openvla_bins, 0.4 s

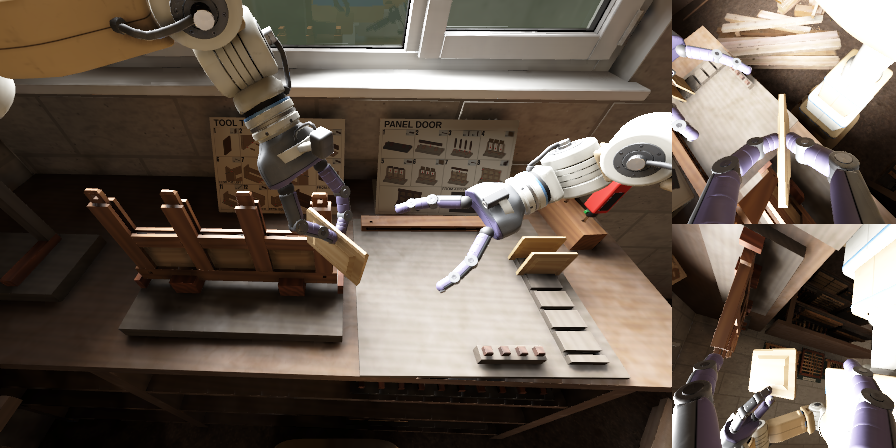R 140 30 457, -86 46 22, 30 80 -52, 126, tips 0 -74 146, 0 74 147. L -3 10 394, 43 80 40, -68 59 -44, 1, tips 0 8 145, 0 -10 146. Base. Head 0 46. Camera 667, 0 -69 -72

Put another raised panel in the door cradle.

208 139 166 119 191 200 255 128 128 128 128 128 128 73 67 117 108 71 48 0 128 128 128 128 128 128 128 128 128 128 128
